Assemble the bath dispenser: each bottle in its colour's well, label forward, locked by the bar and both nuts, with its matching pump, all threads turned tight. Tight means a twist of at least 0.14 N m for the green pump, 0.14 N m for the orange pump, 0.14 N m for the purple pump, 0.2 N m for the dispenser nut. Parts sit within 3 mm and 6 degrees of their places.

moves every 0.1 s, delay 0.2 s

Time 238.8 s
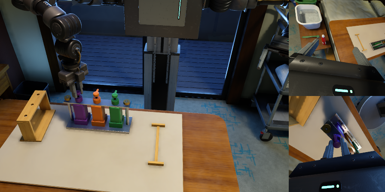C538 R433663460500600500565500576022e390571497 L616620436458564436415497553110e682583530

R500500500500548500500e501497500
R500500500500536500500
R500500499500529499500
R500500500500526499500
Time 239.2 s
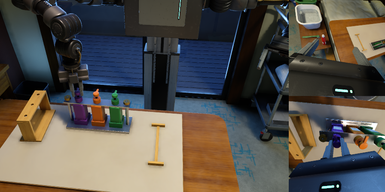C538 R433663460500600500599500514022e390571497 L616620436458564436415497553110e682584530

R500500500500517499500
hold
R500500500500502500500
hold
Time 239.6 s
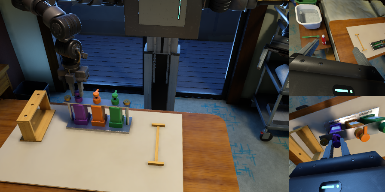C538 R433663460501600500599499485022e390572497 L616620436458564436415497553110e682584530

hold
R500500500500501500518
hold
hold
